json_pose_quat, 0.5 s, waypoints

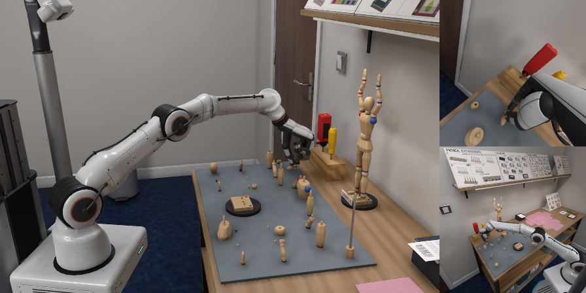R 660 625 55, 0 0 -100, 89 45 0, 0, tips 22 54 176, 23 77 177, 9 62 96, -14 57 85, -30 57 77. Camera 626 -925 697, -16 92 -35, 99 16 -3
{"arm": {"position": [0.660, 0.625, 0.055], "rotation": [0.000, -0.524, -0.851, 0.000], "gripper": 0.000, "thumb": [0.022, 0.054, 0.176], "index": [0.023, 0.077, 0.177], "middle": [0.009, 0.062, 0.096], "ring": [-0.014, 0.057, 0.085], "little": [-0.030, 0.057, 0.077]}}

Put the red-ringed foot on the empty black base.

{"arm": {"position": [0.660, 0.626, 0.071], "rotation": [0.000, -0.524, -0.851, 0.001], "thumb": [0.023, 0.061, 0.174], "index": [0.024, 0.071, 0.176], "middle": [0.009, 0.063, 0.090], "ring": [-0.014, 0.059, 0.081], "little": [-0.030, 0.058, 0.073]}}
